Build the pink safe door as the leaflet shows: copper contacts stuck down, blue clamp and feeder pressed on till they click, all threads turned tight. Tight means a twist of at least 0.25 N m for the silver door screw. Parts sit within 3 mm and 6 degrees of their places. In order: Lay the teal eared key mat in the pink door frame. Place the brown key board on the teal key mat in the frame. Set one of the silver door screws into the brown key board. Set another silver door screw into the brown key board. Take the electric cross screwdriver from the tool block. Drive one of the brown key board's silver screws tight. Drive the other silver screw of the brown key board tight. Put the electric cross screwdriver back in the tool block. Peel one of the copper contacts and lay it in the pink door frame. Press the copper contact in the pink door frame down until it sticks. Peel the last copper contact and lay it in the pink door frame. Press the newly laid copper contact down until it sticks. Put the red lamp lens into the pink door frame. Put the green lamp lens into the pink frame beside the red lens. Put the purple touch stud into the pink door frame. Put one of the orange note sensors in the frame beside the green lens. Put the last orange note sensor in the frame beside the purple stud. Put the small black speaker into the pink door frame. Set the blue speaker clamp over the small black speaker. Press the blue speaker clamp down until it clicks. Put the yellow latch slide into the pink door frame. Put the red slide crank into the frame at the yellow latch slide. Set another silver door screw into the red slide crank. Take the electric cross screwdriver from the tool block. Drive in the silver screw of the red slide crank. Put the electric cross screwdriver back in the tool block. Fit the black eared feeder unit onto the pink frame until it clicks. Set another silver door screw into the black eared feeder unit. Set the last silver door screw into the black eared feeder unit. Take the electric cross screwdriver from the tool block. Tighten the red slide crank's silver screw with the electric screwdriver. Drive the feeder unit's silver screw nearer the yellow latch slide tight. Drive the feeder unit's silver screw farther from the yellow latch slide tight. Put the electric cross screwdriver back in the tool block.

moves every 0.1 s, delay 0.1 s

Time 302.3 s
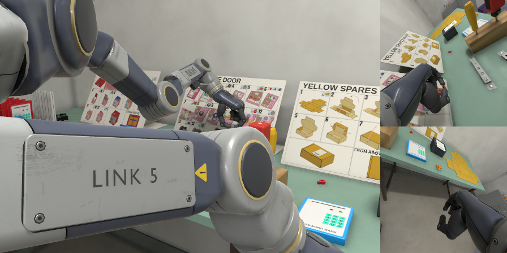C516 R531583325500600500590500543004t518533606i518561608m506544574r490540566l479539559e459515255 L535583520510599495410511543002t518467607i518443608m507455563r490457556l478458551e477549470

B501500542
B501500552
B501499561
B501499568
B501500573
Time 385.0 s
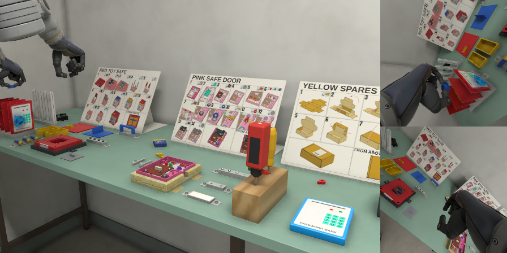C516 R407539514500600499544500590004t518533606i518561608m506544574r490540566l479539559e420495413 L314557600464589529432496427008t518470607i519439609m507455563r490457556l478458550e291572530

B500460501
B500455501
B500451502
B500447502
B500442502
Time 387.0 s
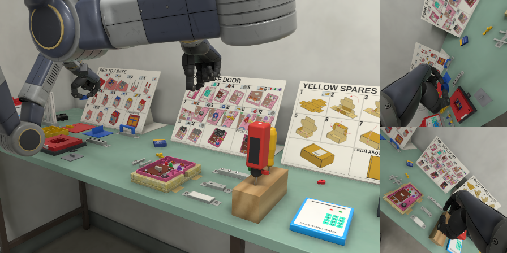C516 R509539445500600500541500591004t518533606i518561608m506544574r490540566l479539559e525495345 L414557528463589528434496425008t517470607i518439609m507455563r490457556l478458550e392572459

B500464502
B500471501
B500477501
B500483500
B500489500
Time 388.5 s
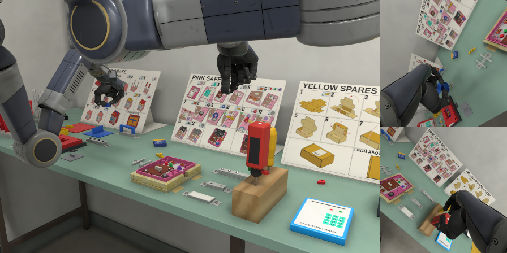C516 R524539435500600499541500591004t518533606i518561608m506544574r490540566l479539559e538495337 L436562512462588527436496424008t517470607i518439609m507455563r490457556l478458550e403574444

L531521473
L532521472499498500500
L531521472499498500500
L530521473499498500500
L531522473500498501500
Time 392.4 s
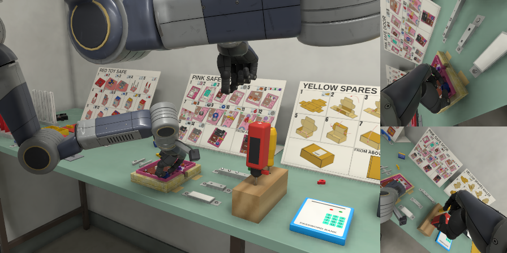C516 R524539435500600500541500591004t518533606i518561608m506544574r490540566l479539559e538495337 L482604473458588521444493417007t517470607i518439608m507455563r490457556l478458550e412572437

hold
hold
hold
Lt500497498i501504498
Lt501500500i500500501
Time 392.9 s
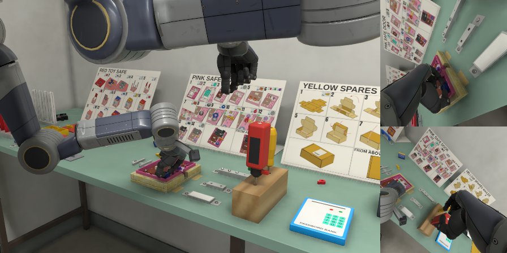C516 R524539435500600500541500591004t518533606i518561608m506544574r490540566l479539559e538495337 L482604473458588521444493417007t517470607i518439608m507455563r490457556l478458550e412572437

Lt500502500i500498500
Lt500503500i500497500
Lt499504500i499496499
L499500500t499501500i499496500m500501503r500501502l500501501
Lt500500499m500501507r500503503l501502505
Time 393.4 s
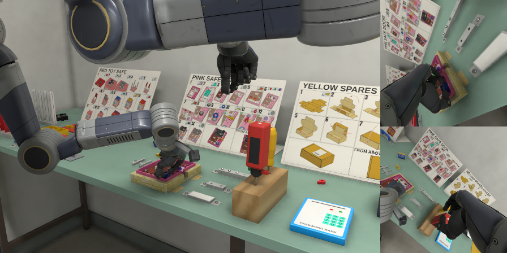C516 R524539435500600500541500591004t518533606i518561608m506544574r490540566l479539559e538495337 L482604473458588521444493417013t517473607i517434608m507456565r490458557l478459551e412572437

Li500499500m500502507r500502506l500502504
Lt501499500m500500505
Lm500500504r500500503l500500502
Lt500499500r500500502
L499497499m499500502r500500502
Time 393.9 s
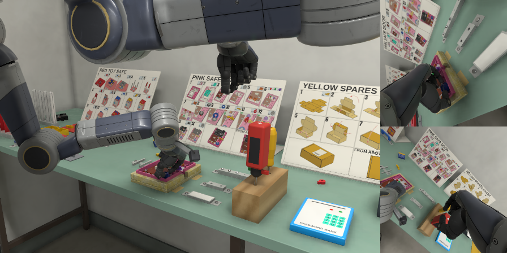C516 R524539435500600500541500591004t518533606i518561608m506544574r490540566l479539559e538495337 L482604473458588521444493417011t517472607i517434608m507456573r490460563l478460556e412572437

L498496500500500498500r500500502l500500502
L498495500499500496500m500500501r500500502
L497496500496500492500r500500502
L497498501494500488500l501500501
L496499501493500485500l501500501
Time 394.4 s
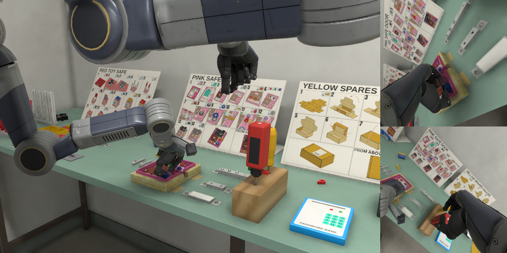C516 R524539435500600500541500591004t518533606i518561608m506544574r490540566l479539559e538495337 L482603473471594515443496418011t517471606i517434608m506457574r490460566l478460558e407574437

L496499501492500484500
L496499501492500484500l500501501
L497499501492500484500
L497499501493500486500
L497499500496500491500
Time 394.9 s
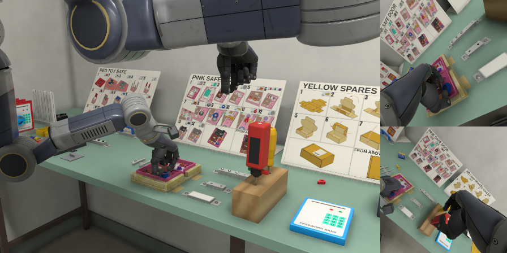C516 R524539435500600500541500591004t518533606i518561608m506544574r490540566l479539559e538495337 L481603473498600501443500418011t517471606i517434608m506456574r490460566l478461559e395576434

L498500500498499495500
L498500500
L499499500
hold
hold
L499500500500501500500t500495500i500505500
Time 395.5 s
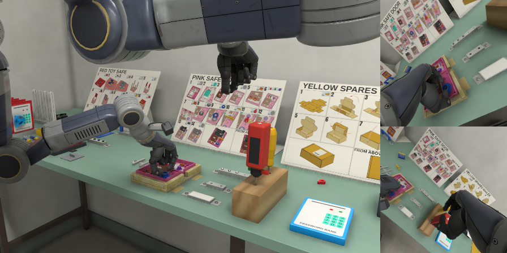C516 R524539435500600500541500591004t518533606i518561608m506544574r490540566l479539559e538495337 L481603473500600500443500418011t517471606i517434608m506456574r490460566l478461559e393577434

hold
L499500500500501501500i501506500
Li501506500
Li501506500
Lt500499500i500506500
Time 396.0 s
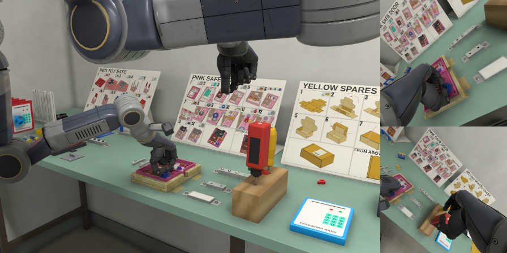C516 R524539435500600500541500591004t518533606i518561608m506544574r490540566l479539559e538495337 L482603473499600500442500418001t517466607i519443608m506456574r490460566l478461559e394577434

Lt500497500i500506500
Lt500497500
Lt500496500i500503499
Lt500496500
Lt500496500i500501499
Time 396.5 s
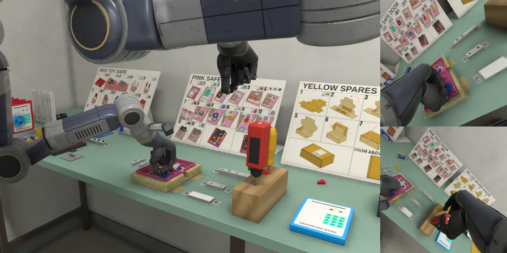C516 R524539435500600500541500591004t518533606i518561608m506544574r490540566l479539559e538495337 L482603473499600500442500418000t517461607i519448608m507457574r490460566l478461559e394577434

Lt500495500
L498501500t501498498i501503498
L498503500t501496497i501505497m500500497r500500497l501500497
L499504500t501498498i501504498
L499505499t500498499m500500497r500500497
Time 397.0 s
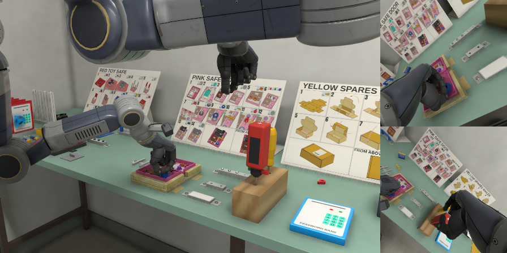C516 R524539435500600500541500591004t518533606i518561608m506544574r490540566l479539559e538495337 L482604473500600500442500418000t518460606i520449607m507456571r490460563l479461557e393577434

L498506499499500500500m500500497r500500497l500499498
L498507499t502490494i502509494r500499498
L498509499t503482488i503516488m500500497r500499498
L498510499t504477484i505520484m500500497r500499498l500499498
L497511499i505520485m500500497r499500497
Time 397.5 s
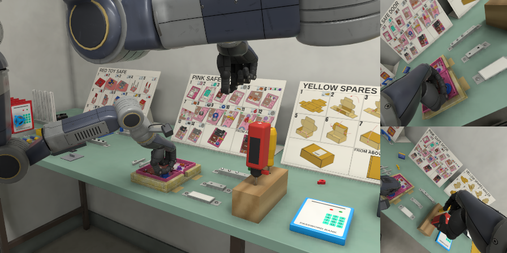C516 R523539435500600500541500591004t518533606i518561608m506544574r490540566l479539559e538495337 L482604473501600500442501418000t517460605i520450606m507456567r490459560l479459554e393577434

L497513498m500500497r499500497l500499498
L497514498r500499497l500499498
L497516498m500499498r500499498l500499498
Lm500499498r500499499
Lt504478485r500499499
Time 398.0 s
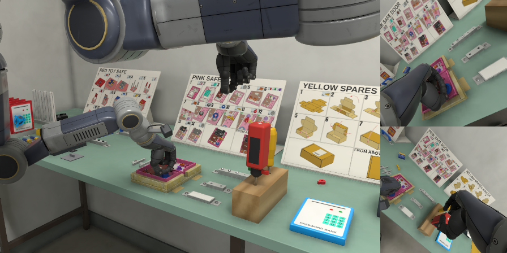C516 R523539435500600500541500591004t518533606i518561608m506544574r490540566l479539559e538495337 L482604473503600501443502418000t517460605i520450606m507455563r490458557l478458551e392577434

hold
Lt503479486i504518486m500499499r500499498l500500499
Lt503484490i504514490m500499497r500499498l500499498
Lt502488493i503510494r500499498
Lt501491495i502508496
L497513498t501496497i501502498m500500502r500501501l500501501
L497510498t500504501i499492502m500502507r500502504l501501504
L497507498t500511503i499486503m500503511r500503508l501503510
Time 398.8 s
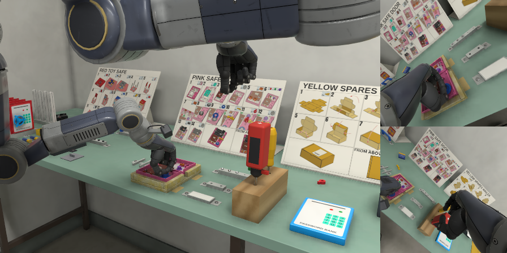C516 R523539435500600500541500591004t518533606i518561608m506544574r490540566l479539559e538495337 L482605473502600500443501418000t518460603i520449604m507454561r490457555l478458550e392577434

L498502498i498485505m499501507l501503508
L497497498t499512504i497486505m499500506
L497492498t499510504i498493502m500499505r500500502l500500502
L497484498t499509504i499500500m500500504r500500502l500500501
L498478501t500501501i501503500r500500502
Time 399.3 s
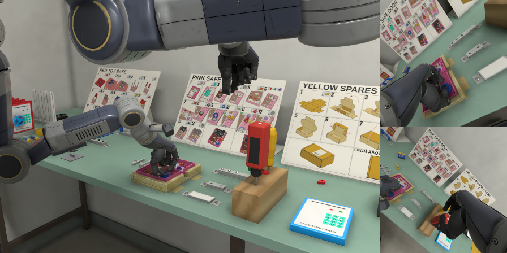C516 R524539435500600500541500591004t518533606i518561608m506544574r490540566l479539559e538495337 L482601473500600499442499418013t517473607i517433608m506456574r490460563l478461559e394577434

L496478513500502500500t501497499i501503499r500500502
L494481528500504500500t500496499r500500502
L492488540500506500500
L490495548500508500500i500501500
L489498551500509500500
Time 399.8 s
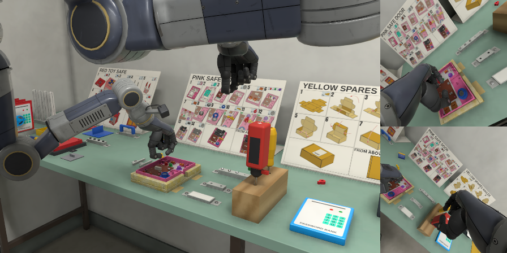C516 R524539435500600500541500591004t518533606i518561608m506544574r490540566l479539559e538495337 L479593486499600499437499423009t517470607i518435608m506457574r490460566l478461559e399576438

L489499551501508499500
L489499550501508499500i500501500
L489498550500508500500
L489498551500508500500
L489499551501508499500
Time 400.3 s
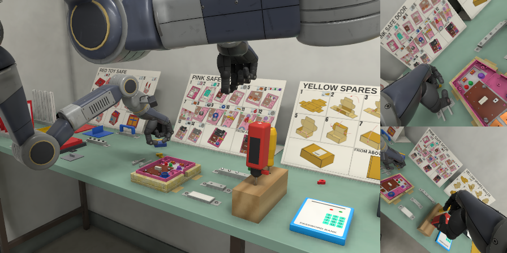C516 R524539435500600500541500591004t518533606i518561608m506544574r490540566l479539559e538495337 L474593517499600499424499435008t517469607i518437608m506457574r490460566l478461559e406572449

L489503550501508499500
L490506546501508500500e513485528
L493509531500506500500
L496510515500503500500
L497507505501501500500
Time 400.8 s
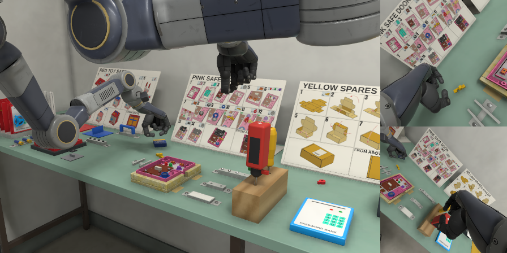C516 R524539435500600499541500591004t518533606i518561608m506544574r490540566l479539559e538495336 L470597537499600499417499444008t517470607i518437608m506457574r490460566l478461559e411566461

hold
hold
hold
hold
L504507491
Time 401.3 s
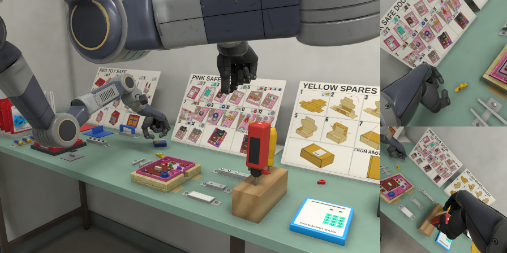C516 R524539435500600499541500591004t518533606i518561608m506544574r490540566l479539559e538495336 L470597537500600500417500444008t517470607i518437608m506457574r490460566l478461559e411566460

L509515484
L510521481500500499500
L509522483
L505519489
L501514497
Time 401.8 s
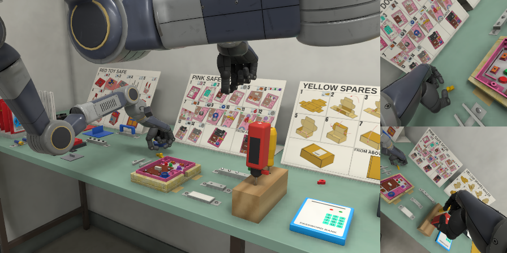C516 R524539435500600500541500591004t518533606i518561608m506544574r490540566l479539559e538495336 L475607530500600500417500445008t517470607i518437608m506457574r490460566l478461559e409569454

L499509500
L499504500
L499501500
hold
hold
L498501500
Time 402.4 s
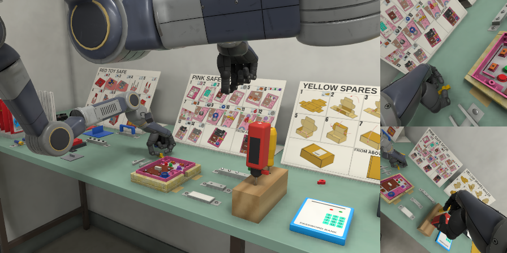C516 R524539435500600500541500591004t518533606i518561608m506544574r490540566l479539559e538495336 L475610530500600500417500445008t517470607i518437608m506457574r490460566l478461559e409569454

L498502500
L498502500501499500500
L499502499
L499501499
hold
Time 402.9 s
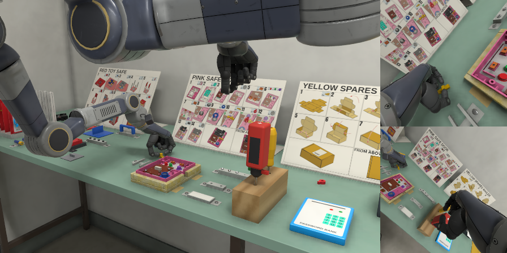C516 R524539435500600500541500591004t518533606i518561608m506544574r490540566l479539559e538495336 L474611530500600501417501444008t517470607i518437608m506457574r490460566l478461559e408570454

hold
Lt500495500i500505500
hold
Li500505500
Li501505500
Li501505500
Lt500502499i500501499
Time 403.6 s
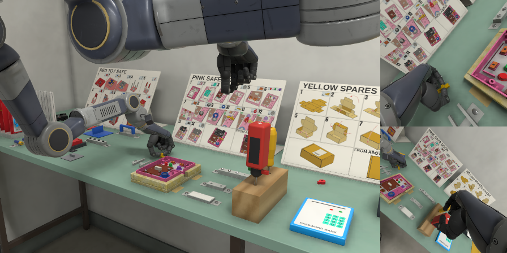C516 R524539435500600500541500591004t518533606i518561608m506544574r490540566l479539559e538495337 L475611530500600501417501444001t517465607i519443608m506457574r490460566l478461559e408570454

Lt501498497i500502497m500500498r500500498l501500499
Lt502495496i501504496m500500497r500500497l501500497
Lt501494497m500500497
Lt501494498i501506498m500500497r500500497l501500497
Lt500494498m500500497r500500497
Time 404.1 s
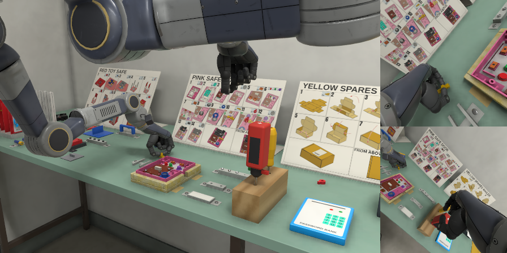C516 R524539435500600500541500591004t518533606i518561608m506544574r490540566l479539559e538495337 L474611530500600501417501444000t518465605i519444607m506457571r490460563l479461557e408570454

Lm500500497l500500498
Lt501493497i501507497m500500497r500500497l500500498
hold
Lt501493497m500500497r500499497l500499498
hold
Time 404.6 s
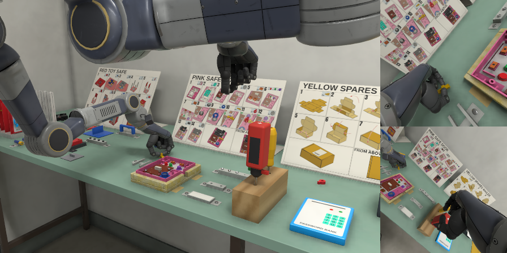C516 R524539435500600500541500591004t518533606i518561608m506544574r490540566l479539559e538495337 L474611530500600501417501444000t518465606i519444608m506456567r491460558l479461553e408570454

Lm500500497r499499498l500499498
hold
L499498500
L499497499m500499499r500498499l500499499
L499495499
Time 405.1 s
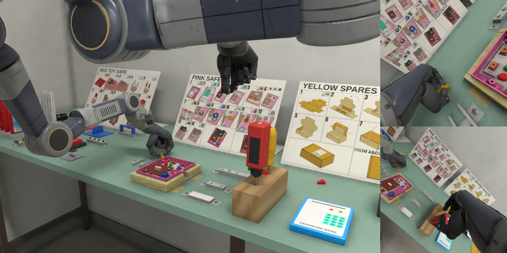C516 R524539435500600499541500591004t518533606i518561608m506544574r490540566l479539559e538495337 L475610530500600501417501444000t518465606i519444608m506456563r490458556l478459551e408570454

L499493499
L499488500
L499480499
L500471497500499500500
L503467488499497500500
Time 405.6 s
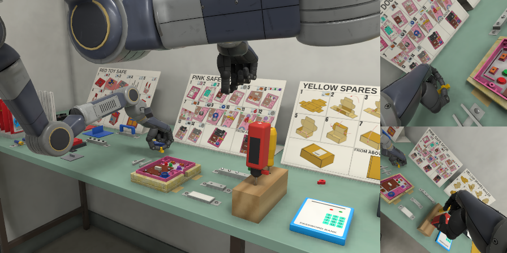C516 R524539435500600499541500591004t518533606i518561608m506544574r490540566l479539559e538495337 L475602529500600501418501443000t518465606i519444608m506455563r490457556l478459551e409569454

L508468476499494500500
L512477466500491500500
L515489459500491500500
L515498456500491500500
L515501455500491500500
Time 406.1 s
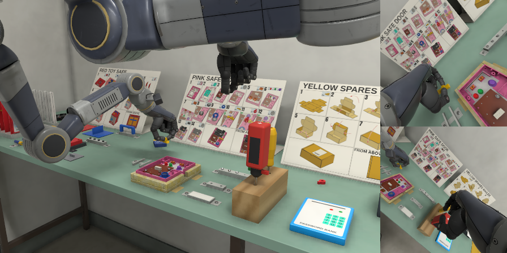C516 R524539435500600500541500591004t518533606i518561608m506544574r490540566l479539559e538495337 L482592511500600501427501432000t518465606i519444608m506455563r490457556l478459551e408572446

L516501455500491500500
L516501455499491500500
L516501455499491500500
L516502456500491500500
L512506465500493500500
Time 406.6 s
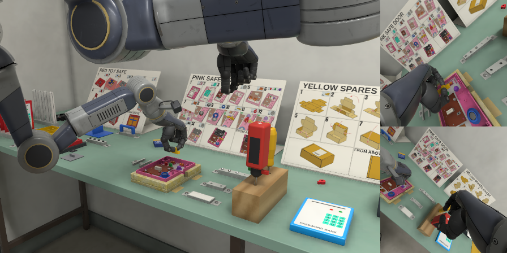C516 R524539435500600499541500591004t518533606i518561608m506544574r490540566l479539559e538495337 L491593486500600501440501420000t518465606i519444608m506455563r490457556l478459551e407573439

L506513480499496500500
L502516492
L500513498
L499508499500500500500
hold
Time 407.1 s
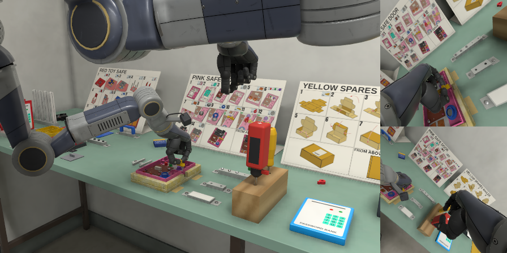C516 R524539435500600499541500591004t518533606i518561608m506544574r490540566l479539559e538495337 L493600481500600500443500418000t518465606i519444608m506455563r490457556l478459551e406574437

L499501499
L499500500
hold
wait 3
L498502501499502498500
L497505503498503496500
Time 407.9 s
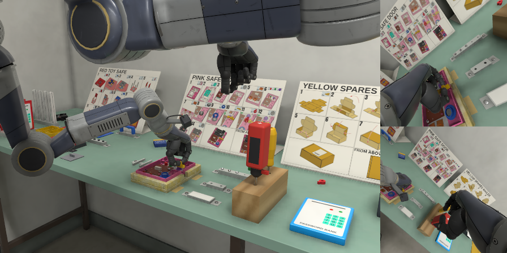C516 R524539435500600500541500591004t518533606i518561608m506544574r490540566l479539559e538495337 L493600481500600500442500418000t518465606i519444608m506455563r490457556l478459551e405574437

hold
hold
hold
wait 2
L500500500
hold
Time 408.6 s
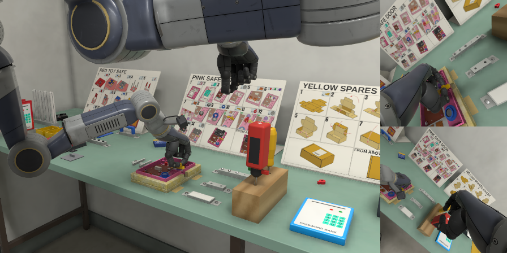C516 R524539435500600500541500591004t518533606i518561608m506544574r490540566l479539559e538495337 L492602482503600498441500420000t518465606i519444608m506455563r490457556l478459551e404574437

hold
hold
L498500499t501494498i502507495
hold
hold
hold
